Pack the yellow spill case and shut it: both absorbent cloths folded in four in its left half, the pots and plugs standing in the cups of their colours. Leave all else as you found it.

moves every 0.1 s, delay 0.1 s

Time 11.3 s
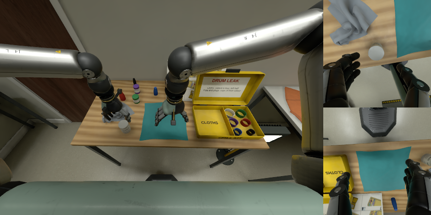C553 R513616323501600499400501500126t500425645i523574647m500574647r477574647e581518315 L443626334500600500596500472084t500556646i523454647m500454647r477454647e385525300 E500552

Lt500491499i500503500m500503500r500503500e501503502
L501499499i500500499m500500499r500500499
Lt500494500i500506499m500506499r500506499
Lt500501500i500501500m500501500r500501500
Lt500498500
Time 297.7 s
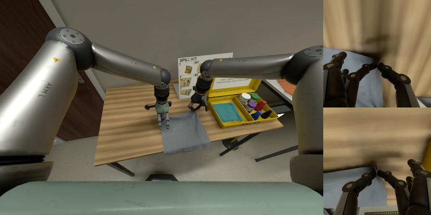C553 R556650368501600497598500521000t500489645i523577645m500507646r477579645e590543318 L500648353501600496486504599000t500509645i523423645m500492647r477422645e445536324 E500552

R491511536503500500500 L491512533503500500500e508520503
R493508527 L493509526e507517502
R495505517502500500500t500512494i500501500m500482490 L495506516502500500500m500521490e506514501
R498502507t500507497i500507497m500489494r500506497 L498501506t500492496i500493497m500514493r500493497e502510501
Rt500498499i500514492m500502498r500513492 Lt500503499i500483491m500500498r500486492
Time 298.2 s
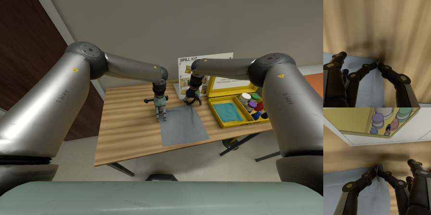C553 R553655384501600500598499521000t500489645i523578645m500507646r477579645e579548322 L497653367500600499486501599000t500509645i523423645m500492647r477422645e447542325 E500552

Rt500491500i500516490m500511500r500520487 Lt500510500i500477486m500490500r500481489
Rt500490501i500514491m500513501r500516489 Lt500512500i500482487m500488500
Rt500491501i500510493r500512491 Lm500488501r500488491
Rt500496501i500507495m500505501r500506495 Lt500505500m500495500r500493494
Rt500498500i500506495m500501500 Li500498498
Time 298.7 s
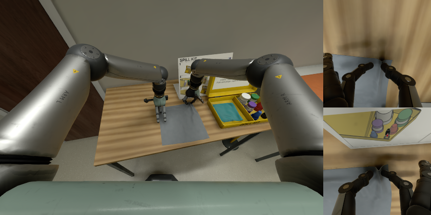C553 R553656384501600500598499521020t500481645i523596634m500518647r477599632e579549323 L497654367500600500486500599019t500519645i523400631m500482646r477402633e447543325 E500552

R499497499t500498500m500501500 L499498499t500502500m500499500
R499492500t500495500m500504500 L499493501t500505500m500495500
R499485502t500493500m500507500 L499485502t500507500m500493500
R499475503 L498475503
R498468503 L498468503
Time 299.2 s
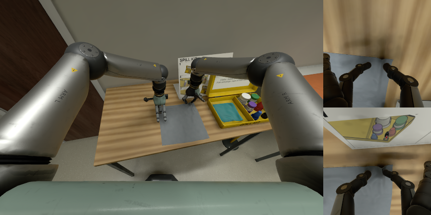C553 R552653385501600500598499521029t500476645i523602629m500522647r477602630e579547322 L497651368500600500486500599029t500524645i523398629m500477646r477398630e447541325 E500552

R499470500 L499471501
R499477499 L499478500
R500488499 L499488499
hold
hold
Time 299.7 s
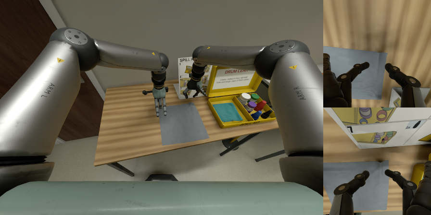C553 R552640387501600500598499521036t500472645i523602629m500526647r477602630e579540322 L496638369500600500486500599036t500528645i523398629m500474646r477398630e445534324 E500552

hold
R500499495500504500500t500499500m500501500 L501500493t500501500m500499500
R501499492500509500500 L503502486
R503501487500515500500 L506504476
R505502483500521500500 L509507468
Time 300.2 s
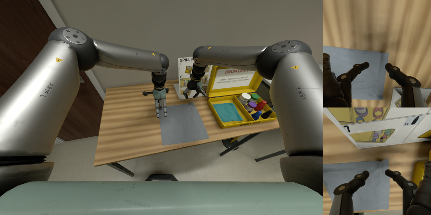C553 R553640385501600500599499511038t500472645i523602629m500527647r477602630e582540321 L497639366500600500486500599037t500528645i523398629m500473646r477398630e444534324 E500552

R506503479500527501500 L511509461
R508503477500531501500 L511512458499499500500e499505501
R508503476500531500500 L510515464e502509502
R507503476500532500500 L507518473e505511502
R507504476500533500500 L503520483
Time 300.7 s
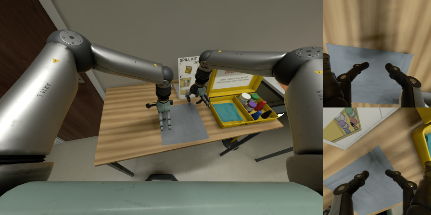C553 R556643373500600500591500459038t500472645i523602629m500527647r477602630e596543316 L503646347500600499485501599038t500529645i523398629m500473646r477398630e443537325 E500552

R507504476500532500500 L501520491
R507503476499532500500e517505491 L500514497
R507503476499532500500e513498492 L499509498
R506503477500531500500e512498492 L499504499
R506505477500530500500
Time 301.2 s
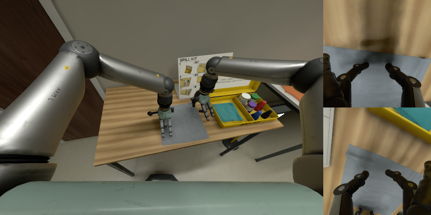C553 R560645362500600500556500417038t500472645i523602629m500527647r477602630e605545311 L504654343500600499485501599038t500529645i523398629m500473646r477398630e444541325 E500552

R505510481500525500500
R504514486500519500500
R502517491499512500500
R500518495499506500500
R499515497500502500500
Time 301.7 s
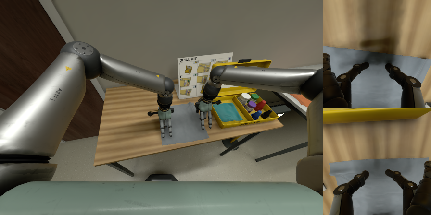C553 R563652353500600499516499401038t500472645i523602629m500527647r477602630e610550308 L504654344500600499485501599038t500529645i523398629m500473646r477398630e444542325 E500552

R499509498
R499504499
hold
hold
hold
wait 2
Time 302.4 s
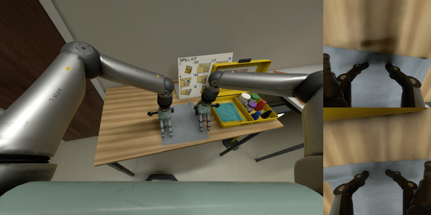C553 R563656353500600499515499401038t500472645i523602629m500527647r477602630e610552308 L504654343500600499485501599038t500529645i523398629m500473646r477398630e444541325 E500552

R499498499
hold
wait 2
R499501500 L498501499
R498505501 L497504501500499499500
R497506500 L497506501
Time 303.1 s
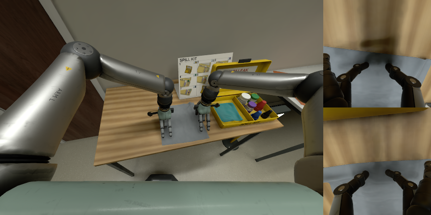C553 R563657353500600499515499401038t500472645i523602629m500527647r477602630e610552308 L503655344500600499484501599038t500529645i523398629m500473646r477398630e444542325 E500552

R498505499 L498505500
L499504499
L500503499
R499503499t500499500 L500503499
L499503499
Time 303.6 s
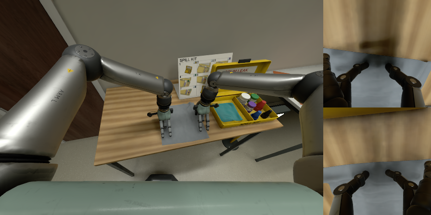C553 R562658354500600500515500401038t500472645i523602629m500527646r477602630e609553309 L503657345500600500484500599038t500528645i523398629m500473646r477398630e444544326 E500552

Rt500503500m500497500 Lt500497500m500503500
Rt500504500m500496500 Lt500496500m500504500
hold
R500502498t500504500m500496500 Lt500496500m500504500
Rt500504500m500496500 Lm500504500
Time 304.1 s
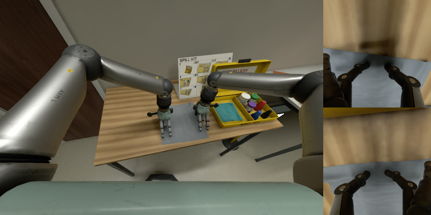C553 R562658354500600500515500401033t500475645i523602629m500525646r477602630e609553309 L503657345500600500484500599033t500526644i523398629m500476646r477398630e444544326 E500552

Rt500504501m500496501 Lt500496501
R500503498t500504501 L499502497m500504501
Rt500504500m500496500 Lt500496501m500504501
R500503497t500505500m500495500 Lt500495500m500504500
Rt500505500 L499503498t500495500m500505500
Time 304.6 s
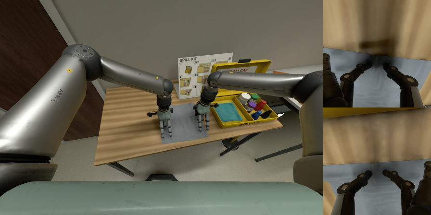C553 R562658354500600500515500401023t500479645i523602629m500519646r477602630e610553309 L503657345501600500484500599023t500522645i523398629m500481647r477398630e444543326 E500552

Rt500505500m500496500 Lt500495500m500505500
Rt500505500m500496500 Lt500495500m500505500
Rt500505500m500496500 Lt500495500m500505500
Rt500505500m500496500 Lt500495500m500505500
Rt500505500m500496500 Lt500495500m500505500
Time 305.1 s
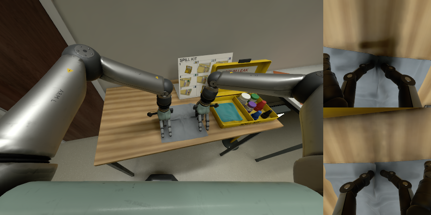C553 R562658354500600500515500401011t500485645i523602629m500514646r477602630e610553309 L503657345501600500484500599010t500516645i523398629m500488647r477398630e444543326 E500552

Rt500504500m500496500 Lt500496500m500505500
Rt500504500m500496500 Lt500496500m500505500
Rt500504500m500496500 Lt500496500m500505500
R500504498t500504500m500496500 L499503498500500500500t500496500m500505500
Rt500504500m500496500 L499503499t500496501m500501500
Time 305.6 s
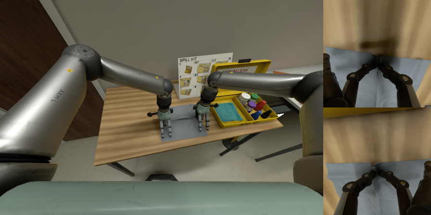C553 R562658354500600500515500401001t500490645i523602629m500509646r477602630e610553309 L503657345501600500484501599002t500511645i523398629m500492647r477398630e444543326 E500552

Rt500499500m500496500 Lt500499499m500504498
R501504497m500498500 L499503499t500493497i500503503m500512495r500501501
R501503497t500505498i500499501m500493497r500499500 Lt500489495i500505504m500520491r500505504
Rt500510496i500497503m500487494r500496503 Lt500488494i500506505m500522489r500508506
Rt500514494i500494505m500482490r500494505 Li500506505r500507506
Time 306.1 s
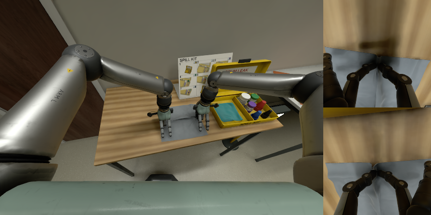C553 R562658354500600500515500401000t500490645i523601630m500508646r477600631e610553309 L503657345501600500484501599000t500510644i523402632m500492647r477403634e444543326 E500552

R500503498i500494505r500494505 Li500506505r500506505
Ri500494505r500494505 Lt500488495i500507505r500507504
Ri500494505r500494505 Li500507504m500521490
Ri500493505r500493505 Li500507504r500503502
Ri500493504r500493504 Li500507504
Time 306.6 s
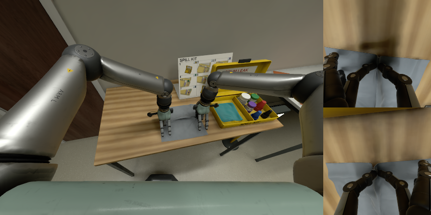C553 R562658354500600500515500401000t500491644i523594637m500508646r477593637e610553309 L503657345501600500484501599000t500510644i523411639m500493647r477414642e444543326 E500552

Ri500493504m500481491r500496503 Li500507504r500497498
R501502497i500493504r500495503 L498502499i500507504
R502501497i500493504r500495503 L498500499i500507503
R503498498i500493504r500499501 L497498498
R504494498r500499500 L495495498
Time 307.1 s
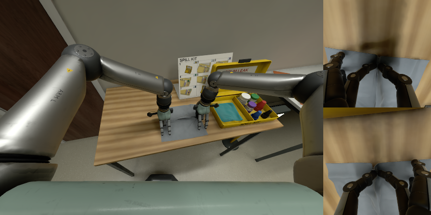C553 R563657354500600500515500401000t500491644i523582643m500508646r477585642e610553308 L503656344500600499484501599000t500511644i523422644m500493647r477414642e443543326 E500552

R503488496i500497501 L495490495
R502482492r500500499 L497484490
R503476485i500499500r500498501 L499478484
R503471478i500499500r500496502e512484489 L500472478
R503468474r500495503e512475487 L502469473
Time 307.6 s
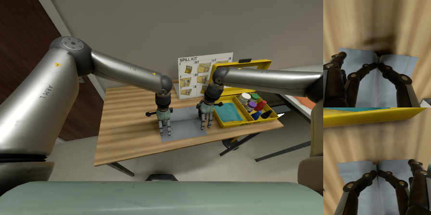C553 R564647347500600500515500401000t500491644i523578645m500508646r477583643e615547303 L502647338501600500484500599000t500511645i523422645m500493647r477414642e439537324 E500552

R503468471e511474486 L503469470499500500500
R502470468498499499500e510474486 L503470468498500500500
R503474467497499499500r500499500e508479487 L503473466497499500500
R503478466496499499500e507482487 L503477464496499499500
R503479464495499499500e506480487 L503477462496499499500
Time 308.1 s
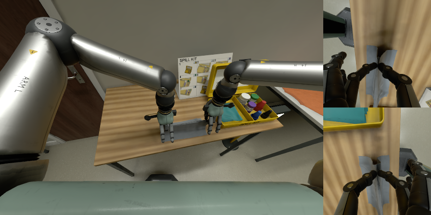C553 R566633331501600496517496401000t500491644i523578645m500508646r477579645e621534295 L504632321501600496483504598000t500511645i523422645m500493647r477414642e437528323 E500552

R503479464495498499500r500499500e507483486 L503478461495499500500
R504480465495498499500e505483486 L503478462495499500500
R504481465495499499500e504484486 L503479463495499499500
R503481467495499499500e505488487 L502480465496499499500
R502484472496499499500 L502483470496499500500
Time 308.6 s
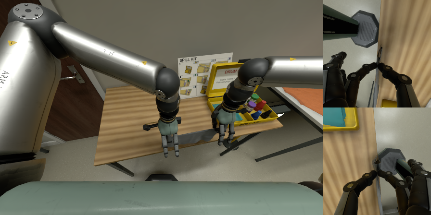C553 R568622312502599488519488403000t500491644i523578645m500508646r477578645e626526286 L507620300503599489481512598000t500511645i523422645m500493647r477414642e436523321 E500552

R502489480497499499500 L501488479497499500500
R501494488 L500493487
R500497496 L499497495499500500500
hold
hold
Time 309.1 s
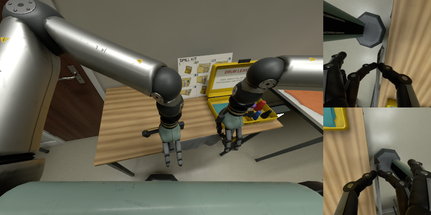C553 R569619306503599485520485403000t500491644i523578645m500508646r477578645e627525284 L507617295503599486480514597000t500511645i523422645m500493647r477414642e437521321 E500552

R499499499
L499500498
hold
hold
hold
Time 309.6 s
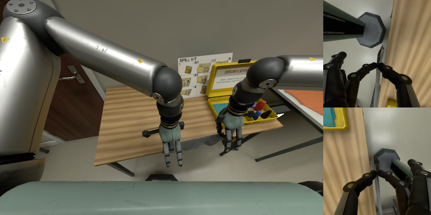C553 R569619306503599485520485403000t500491644i523578645m500508646r477578645e627525284 L507617294503599486480515597000t500511645i523422645m500493647r477414642e437522321 E500552

hold
hold
hold
R499504499 L498505499
R499511499 L498511499
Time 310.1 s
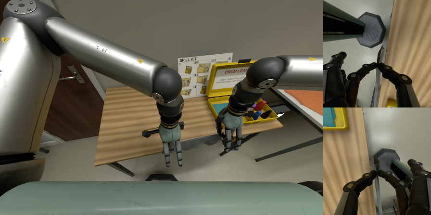C553 R569619307503599485520485403000t500491644i523578645m500508646r477578645e627525284 L507617294503599486480515597000t500511645i523422645m500493647r477414642e437522321 E500552

R499519500 L499520499
R498526501 L499527500e506515505
R497529505 L498530503
R497527509500500500500e491509516 L497527508
R495522516 L495523515499500500500
